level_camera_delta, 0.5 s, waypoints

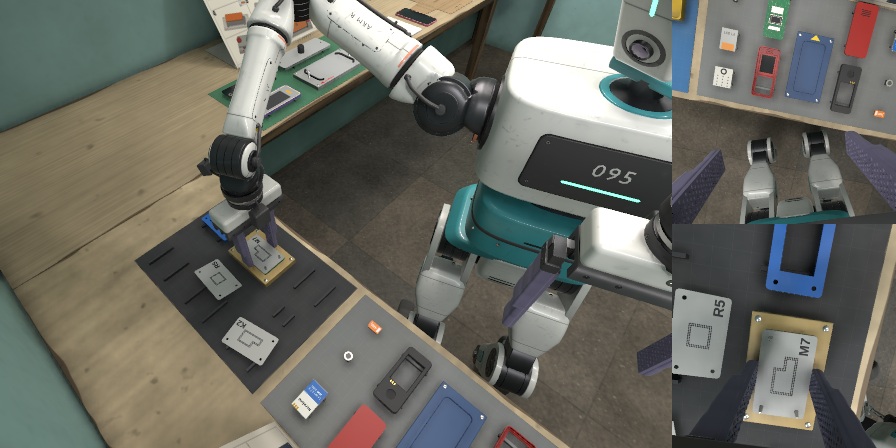R -162 651 444, -1 100 0, 68 0 74, 55. L 263 395 157, 0 100 0, -92 0 38, 128. Base. Camera 681, 0 78 62, 100 0 0

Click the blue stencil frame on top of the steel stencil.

R499496501500500500511 L501500500 B500500500
